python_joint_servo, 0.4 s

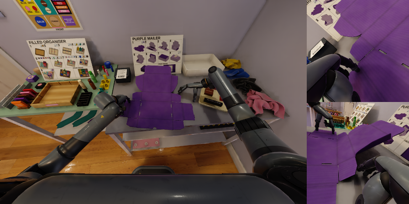R joints 37 37 -17 64 89 -83 -43, 606 -239 24, -31 29 -91, 56 83 8, 96, tips 16 -13 122, 29 106 123, 6 107 125, -18 107 121. L joints 4 41 -29 120 18 -67 33, 519 193 17, 0 0 -100, -98 20 0, 59, tips 17 5 124, 28 -97 125, 6 -44 75, -13 -41 67. Torso joints 604. Base. Head 0 53. Camera 125 0 591, 61 0 -80, 0 -100 0
right.servo_j([0.641, 0.647, -0.288, 1.113, 1.550, -1.447, -0.745])
right.gripper.move(0.096)
right.move_thumb(0.016, -0.013, 0.122)
right.move_index(0.029, 0.106, 0.123)
right.move_middle(0.006, 0.107, 0.125)
right.move_ring(-0.018, 0.107, 0.121)
left.servo_j([0.073, 0.709, -0.506, 2.093, 0.318, -1.168, 0.572])
left.gripper.move(0.059)
left.move_thumb(0.017, 0.005, 0.124)
left.move_index(0.028, -0.097, 0.125)
left.move_middle(0.006, -0.044, 0.075)
left.move_ring(-0.013, -0.041, 0.067)
torso.move(0.604)
base.move(0.000, 0.000, 0.000)
head.move(0.000, 0.919)

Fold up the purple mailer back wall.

right.servo_j([0.654, 0.640, -0.293, 1.090, 1.548, -1.448, -0.751])
right.move_thumb(0.017, -0.013, 0.122)
left.servo_j([0.067, 0.695, -0.524, 2.046, 0.289, -1.130, 0.574])
